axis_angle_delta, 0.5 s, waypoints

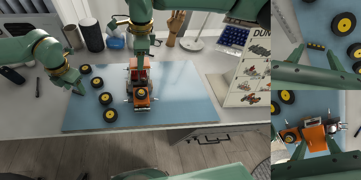R 547 -83 148, -1 0 -100, 100 -10 -1, 55. L 532 197 45, 0 0 -100, -49 -87 0, 68. Base. Head -9 56. Camera 212 -12 457, 55 -9 -83, -16 -99 0

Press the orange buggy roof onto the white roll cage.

right position: -0.1 0.0 -0.4; rotation: -0.45 -0.83 -0.32 0.4; gripper: 4.5
left position: 0.0 0.0 0.0
base: 0.0 0.0 0.0
